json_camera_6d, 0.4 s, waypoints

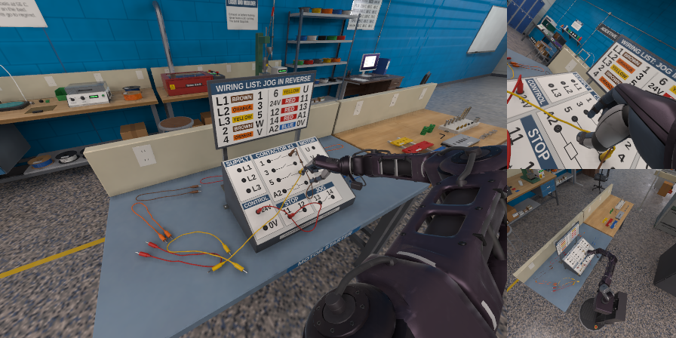R 192 27 661, -45 55 70, -75 -66 4, 15, tips 13 20 104, 13 58 106, 6 36 63, -8 34 56, -18 33 50. Base. Head -43 35. Camera 609, 0 -82 -58
{"arm": {"position": [0.192, 0.027, 0.661], "rotation": [-0.489, 0.502, -0.713, -0.746, -0.665, 0.044], "gripper": 0.015, "thumb": [0.013, 0.020, 0.104], "index": [0.013, 0.058, 0.106], "middle": [0.006, 0.036, 0.063], "ring": [-0.008, 0.034, 0.056], "little": [-0.018, 0.033, 0.050]}, "base": [0.000, 0.000, 0.000], "head": [-0.755, 0.612]}

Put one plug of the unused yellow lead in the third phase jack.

{"arm": {"position": [0.148, 0.095, 0.593], "rotation": [-0.076, 0.699, -0.711, -0.906, -0.346, -0.243], "gripper": 0.015, "thumb": [0.013, 0.019, 0.104], "index": [0.013, 0.058, 0.105], "middle": [0.006, 0.036, 0.063], "ring": [-0.008, 0.033, 0.056], "little": [-0.018, 0.033, 0.051]}, "base": [0.000, 0.000, 0.000], "head": [-0.752, 0.613]}
